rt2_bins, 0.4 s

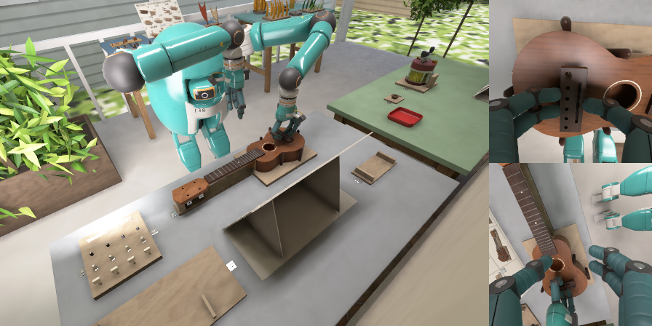R 374 6 226, 0 1 -100, -98 19 0, 48, tips 0 -33 146, 12 32 147, -12 32 147. L 441 174 80, 0 0 -100, 8 -100 0, 24, tips 0 23 129, 12 -18 130, -12 -18 130. Base. Camera 1004 -347 646, -63 37 -68, 54 84 -3

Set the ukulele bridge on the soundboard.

0 128 128 128 128 128 128 157 128 128 128 128 128 128 128 128 128 127 125 123 125 126 128 237 128 128 128 128 128 128 128 128 128 128 128 128
